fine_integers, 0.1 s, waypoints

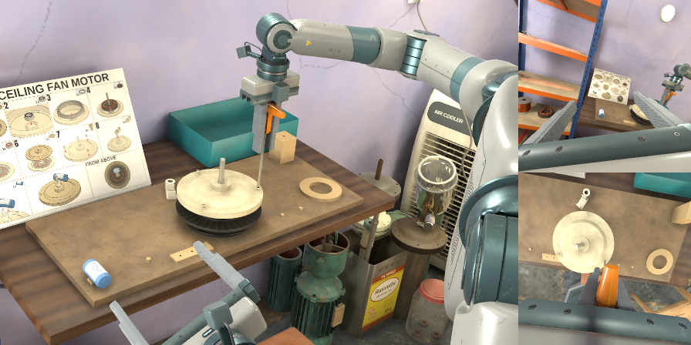R 552 -443 215, 0 0 -100, -53 -85 0, 23. L 502 202 307, 77 -63 -8, -55 -72 43, 128. Base. Camera 190 914 920, 23 -85 -48, -95 -31 10
55165,-44292,21460,30181,-8640,2,2317,50191,20187,30706,18758,-2278,14764,12800,0,0,0

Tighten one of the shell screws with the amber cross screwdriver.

55308,-44212,21268,23578,-20760,-40,992,50215,20211,30679,18748,-2274,14767,12800,0,2,1
